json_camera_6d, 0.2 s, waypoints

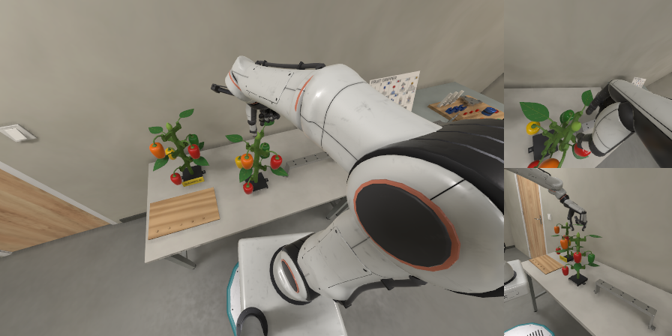R 28 -171 704, 1 60 80, 45 -72 53, 31, tips 22 30 176, 22 103 178, 9 62 105, -14 57 94, -31 56 85. Base. Camera 910, 0 -60 -80
{"arm": {"position": [0.028, -0.171, 0.704], "rotation": [-0.895, -0.351, 0.275, 0.445, -0.721, 0.531], "gripper": 0.031, "thumb": [0.022, 0.030, 0.176], "index": [0.022, 0.103, 0.178], "middle": [0.009, 0.062, 0.105], "ring": [-0.014, 0.057, 0.094], "little": [-0.031, 0.056, 0.085]}, "base": [0.000, 0.000, 0.000]}

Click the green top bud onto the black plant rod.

{"arm": {"position": [0.038, -0.159, 0.670], "rotation": [-0.895, -0.349, 0.277, 0.445, -0.718, 0.535], "gripper": 0.032, "thumb": [0.022, 0.029, 0.176], "index": [0.022, 0.103, 0.178], "middle": [0.009, 0.062, 0.105], "ring": [-0.015, 0.058, 0.092], "little": [-0.030, 0.056, 0.084]}, "base": [0.000, 0.001, -0.001]}
